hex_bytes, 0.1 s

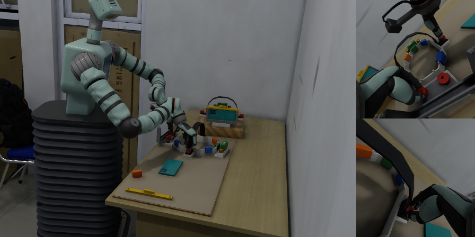R 90 629 1557, 0 100 0, 79 0 -62, 12, tips 12 27 105, 18 51 105, 3 53 107. L 15 621 1740, 0 100 -1, -98 0 18, 11, tips 13 -27 105, 18 -51 106, 4 -50 105. Base. Camera 685, 2 30 95, 100 -6 0

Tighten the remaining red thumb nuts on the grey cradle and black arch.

7FC7FA7FE7FE7FE585D938008008008008008008007F37F080281180B7FE8009FBDAF800800800800800800800800800800800800
